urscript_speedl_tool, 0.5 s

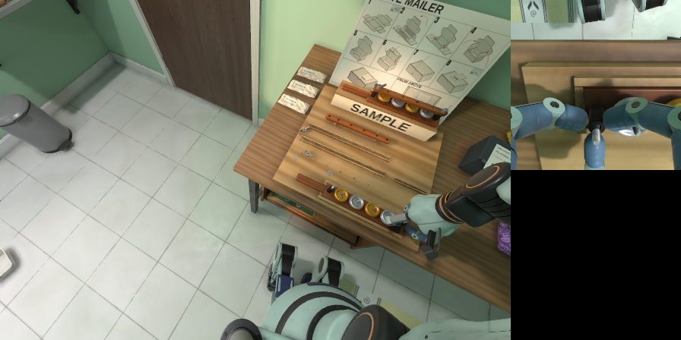R 387 559 97, 0 100 -1, -52 0 86, 16, tips 0 -17 132, 14 8 132, -15 7 133. Base. Camera 615, 0 91 41, 100 0 0

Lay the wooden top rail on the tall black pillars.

speedl(in_tool([-0.008, 0.018, -0.048, 0.00, 0.00, 0.05]), a=5)
rq_move(192)
set_thumb([0.000, -0.026, 0.003])
set_index([0.022, 0.014, 0.000])
set_middle([-0.021, 0.014, 0.000])
set_base([0.000, 0.000, 0.000])
